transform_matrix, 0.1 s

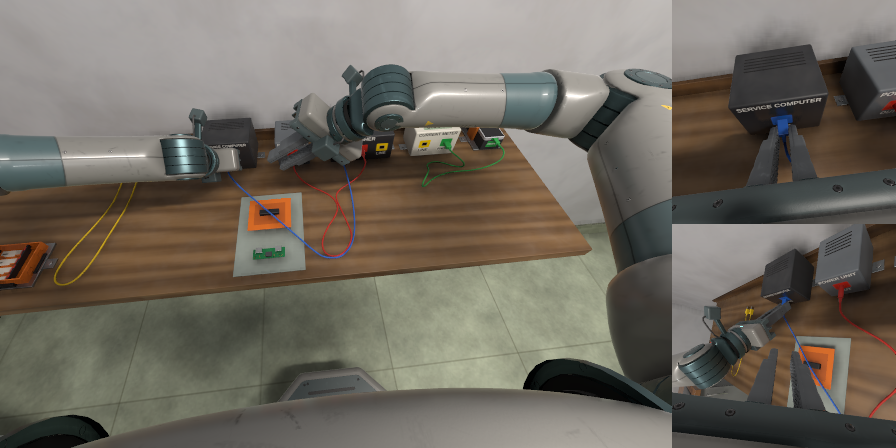R 571 65 177, 30 70 -64, 1 -68 -74, 20. L 713 227 45, 70 1 -71, 2 -100 1, 15. Base. Camera 129 -6 567, 57 -6 -82, -10 -100 0
right matrix: 0.953 0.011 0.303 0.571 -0.216 -0.678 0.703 0.065 0.213 -0.735 -0.644 0.177; gripper: 0.020
left matrix: 0.714 0.016 0.700 0.713 0.015 -1.000 0.007 0.227 0.700 0.005 -0.714 0.045; gripper: 0.015
base: 0.000 0.000 0.000

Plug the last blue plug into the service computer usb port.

right matrix: 0.953 0.011 0.303 0.571 -0.216 -0.677 0.703 0.065 0.213 -0.735 -0.643 0.177
left matrix: 0.714 0.018 0.700 0.711 0.016 -1.000 0.009 0.227 0.700 0.005 -0.714 0.045; gripper: 0.027
